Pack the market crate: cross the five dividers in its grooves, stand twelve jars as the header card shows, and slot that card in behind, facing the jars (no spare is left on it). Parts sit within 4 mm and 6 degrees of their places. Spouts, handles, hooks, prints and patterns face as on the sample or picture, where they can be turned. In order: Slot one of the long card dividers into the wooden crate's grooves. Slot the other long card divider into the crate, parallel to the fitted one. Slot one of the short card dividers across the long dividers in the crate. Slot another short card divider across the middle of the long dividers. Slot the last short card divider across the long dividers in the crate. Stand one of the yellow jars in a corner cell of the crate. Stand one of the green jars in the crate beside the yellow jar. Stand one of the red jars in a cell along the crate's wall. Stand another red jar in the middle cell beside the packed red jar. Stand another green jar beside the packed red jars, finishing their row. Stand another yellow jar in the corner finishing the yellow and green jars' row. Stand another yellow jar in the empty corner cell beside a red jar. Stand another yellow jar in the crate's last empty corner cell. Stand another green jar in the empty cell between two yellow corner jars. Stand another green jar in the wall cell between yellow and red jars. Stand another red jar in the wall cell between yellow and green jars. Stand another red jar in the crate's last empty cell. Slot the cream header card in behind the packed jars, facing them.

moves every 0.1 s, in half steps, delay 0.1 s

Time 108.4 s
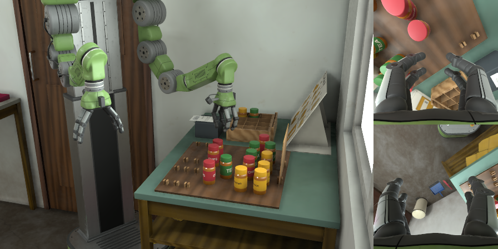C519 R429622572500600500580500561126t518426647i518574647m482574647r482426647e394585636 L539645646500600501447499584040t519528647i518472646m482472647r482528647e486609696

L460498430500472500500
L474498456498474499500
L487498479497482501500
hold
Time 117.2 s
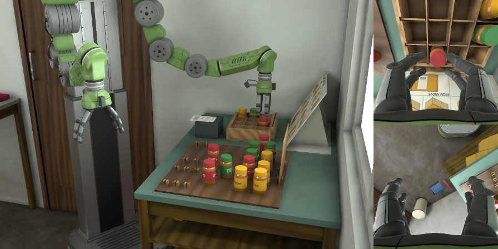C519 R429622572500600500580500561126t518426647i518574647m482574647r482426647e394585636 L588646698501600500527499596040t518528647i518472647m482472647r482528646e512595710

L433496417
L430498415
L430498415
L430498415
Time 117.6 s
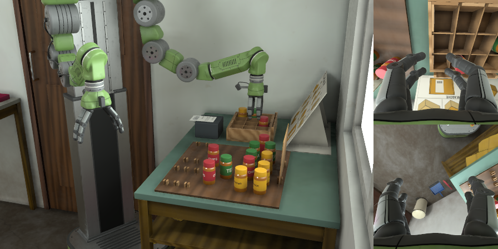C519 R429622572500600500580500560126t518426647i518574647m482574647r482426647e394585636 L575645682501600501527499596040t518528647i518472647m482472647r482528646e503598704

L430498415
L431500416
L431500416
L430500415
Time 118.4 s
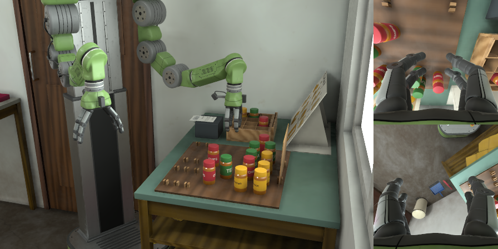C519 R429622572500600500580500561126t518426647i518574647m482574647r482426647e394585636 L547645646501600501527499596040t518528647i518472647m482472647r482528646e490602693

L431500416
L435498418
L439498426
L453498445
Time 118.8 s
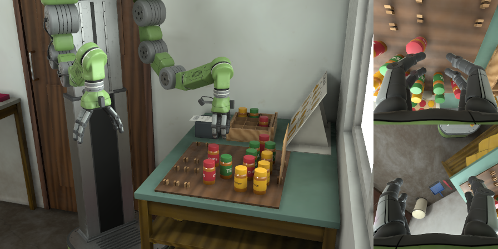C519 R429622572500600500580500561126t518426647i518574647m482574647r482426647e394585636 L534645627501600501527499596040t518528647i518472647m482472647r482528646e487602685

L470498466
L486498486
hold
hold
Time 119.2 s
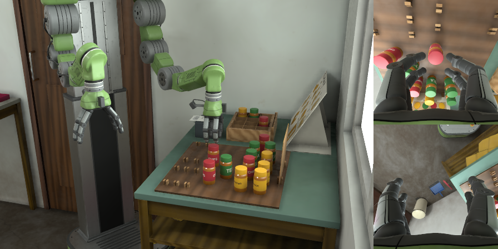C519 R429622572500600500580500561126t518426647i518574647m482574647r482426647e394585636 L527645618500600501527499596040t518528647i518472647m482472647r482528646e485601681

hold
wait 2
L501498503
L502500504
hold
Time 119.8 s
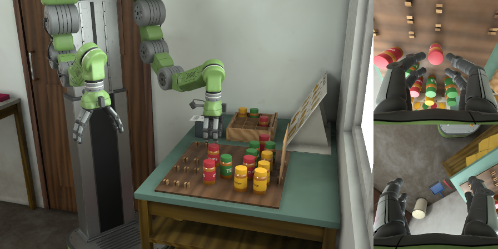C519 R429622572500600500580500560126t518426647i518574647m482574647r482426647e394585636 L527645618500600500527500596040t518528647i518472647m482472647r482528646e486601681

hold
hold
L500510500
L498524499
L497538501
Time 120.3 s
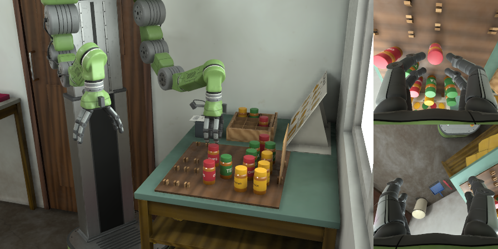C519 R429622572500600500580500560126t518426647i518574647m482574647r482426647e394585636 L527646619500600500527500596040t518528647i518472647m482472647r482528646e486601681

L499542502t500497500i500503500m500503500r500498500
L501534503t500492500i500509500m500508500r500492500
L501520503t500488500i500512500m500512500r500489500
L499508502t500489500i500511500m500512500r500489500
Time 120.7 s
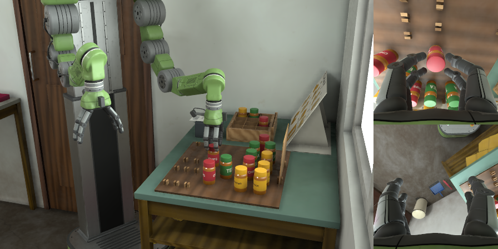C519 R429622572500600500580500560126t518426647i518574647m482574647r482426647e394585636 L527654618500600501527499596034t518525647i518475647m482474647r482526646e485604682

L499502502t500498499i500503499m500503499r500497499
Lt500494497i500510496m500508497r500493497
L499502502t500489495i500517492m500515493r500486494
Lt500492497i500512495m500510496r500491496
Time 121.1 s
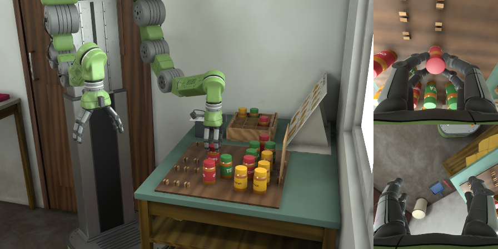C519 R428622572500600500580500560126t518426647i518574647m482574647r482426647e394585636 L527655618500600500527500596022t518519646i518481647m482481646r482518646e485604682

Lr500492497
Lm500508497
hold
L499496502
L499486502
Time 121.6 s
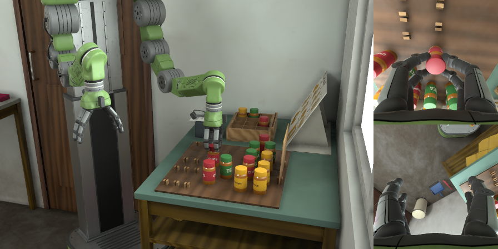C519 R429622572500600500580500560126t518426647i518574647m482574647r482426647e394585636 L527655618500600500527500596020t519518646i518482646m482483646r482518645e485605682

L499468502
L501444503
L503426509
L513426528t500491496i500513495m500510496r500490496
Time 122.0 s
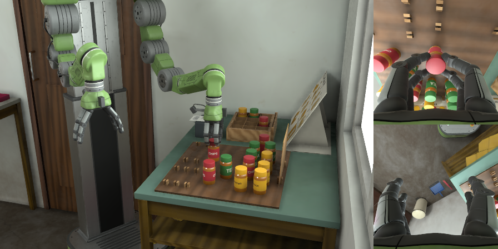C519 R429622572500600500580500560126t518426647i518574647m482574647r482426647e394585636 L527648619500600500527500596020t519518646i518482646m482483646r482518645e485603682

L527434547t500490495i500515494m500512495r500488495
L538450569t500488495i500517493m500514494r500486494
L549464585r500486495
L553478593r500487495
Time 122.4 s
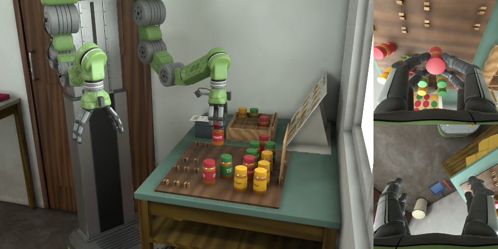C519 R429622572500600500580500561126t518426647i518574647m482574647r482426647e394585636 L534635632500600500527500596020t519518645i518482646m482483645r482517645e487598687

L555486597m500513495
L555492597
L554496596
L554498596
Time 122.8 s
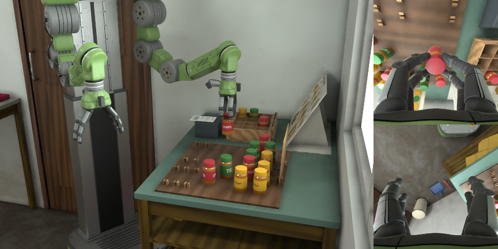C519 R429622572500600500580500560126t518426647i518574647m482574647r482426647e394585636 L546633651500600500527500596020t519518645i518482646m482483645r482517645e489596696

L554498596
L555498594
L553498593
L553498593
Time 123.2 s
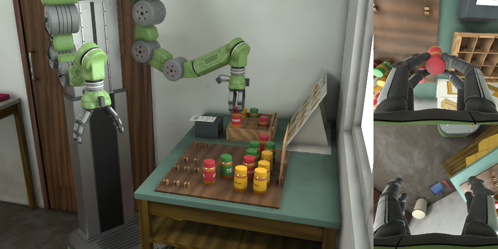C519 R429622572500600500580500560126t518426647i518574647m482574647r482426647e394585636 L556633669500600500527500596020t519518645i518482646m482483645r482517645e491596701

L552498595
L552498595
L553496593
L551498589
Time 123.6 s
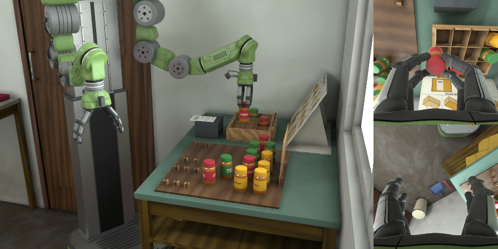C519 R429622572500600500580500560126t518426647i518574647m482574647r482426647e394585636 L567633688500600500527500596020t519518645i518482646m482483645r482517645e495595707

L546498583
L534498564
L521496540
L508496517
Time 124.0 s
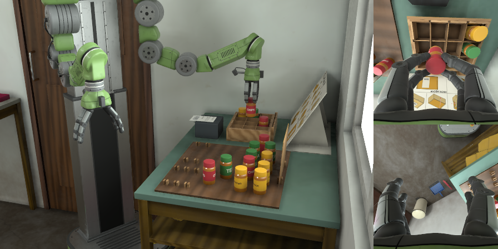C519 R429622572500600500580500560126t518426647i518574647m482574647r482426647e394585636 L576633704500600500527500596020t519518645i518482646m482483645r482517645e502593712

hold
L497496501
hold
hold
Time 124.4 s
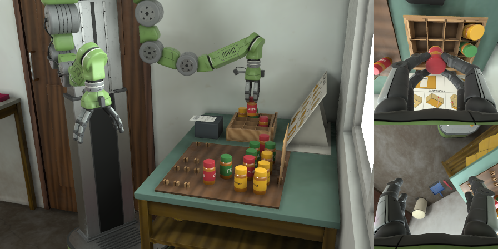C519 R429622572500600500580500560126t518426647i518574647m482574647r482426647e395585636 L576633705500600500527500596020t519518645i518482646m482483645r482517645e503592713

hold
L496498499
hold
L496496499
hold
Lt499489496i501517493m501513495r501487496
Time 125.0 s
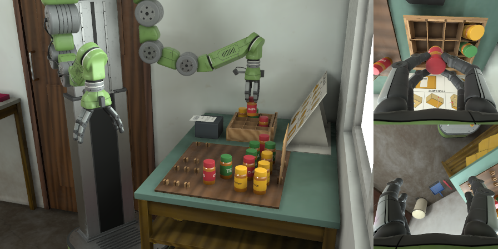C519 R429622572500600500580500561126t518426647i518574647m482574647r482426647e395585636 L576633705500600501527499596020t519518645i518482646m482483645r482517645e503593713

Li501517493m501513495r501487496
L497506501i501517493m501513495r501487495
L497518501i501516493m501513495r501487495
L497542501i501516493m501513495r501487495
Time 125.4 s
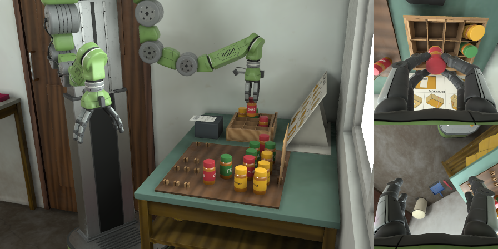C519 R429622572500600500580500560126t518426647i518574647m482574647r482426647e394585636 L576634705500600500527500596020t518518645i518482645m482483645r482517645e503593713

L497568501i501516493m501513495r501487495
L497580501i501516494m501513495r501487495
L497572501i501516494m501513495r501487495
L499552502498500499500i501516494m501513495r501487495
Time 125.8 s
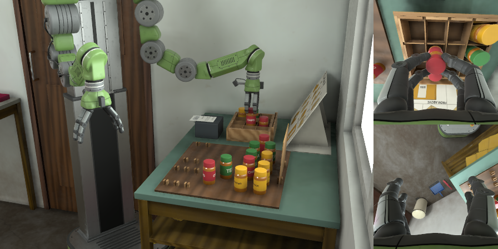C519 R429622572500600500580500561126t518426647i518574647m482574647r482426647e394585636 L576650705500600501527500596020t518518645i518482645m482483645r482517645e501601713

L497534501i501516494m501513495r501487495
L496518502i501516493m501513495r501487495
L497508501i501516493m501513495r501487495
L497502501t500494498i501508497m501507498r501493498
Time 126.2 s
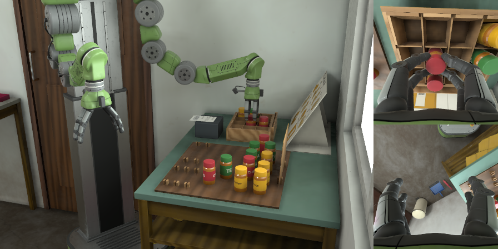C519 R429622572500600500580500560126t518426647i518574647m482574647r482426647e394585636 L576655705500600500527500596020t518518645i518482645m482483645r482517645e500603713

Lt500500501i500500501m500501500r500499500
L497498501t500501500i500499500m500499500r500501500
Lt500502500i500499500m500499500r500502500
Lt500502499i500499499m500498499r500502499
Lt500503500i500498500m500498500r500503500
